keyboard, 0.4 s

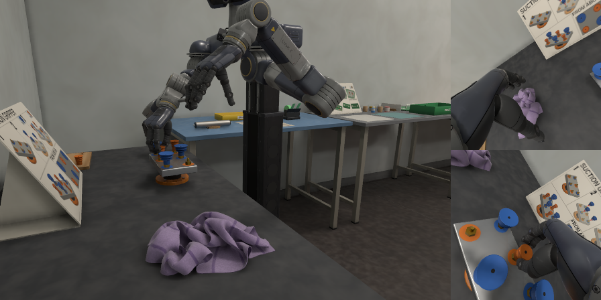R -213 244 974, -4 100 -3, -47 -5 -88, 16, tips 14 29 124, 24 61 125, 6 59 126, -10 43 56, -22 42 50. L -35 73 762, 0 100 0, 84 0 54, 96, tips 15 12 123, 21 -106 124, 4 -106 125, -13 -107 122, -28 -104 102. Base. Camera 1213, 0 25 97, 100 0 0

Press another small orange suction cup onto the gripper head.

R> f11 x16 thumb 3 13 -6 index -1 -7 -3 middle 0 -6 -4
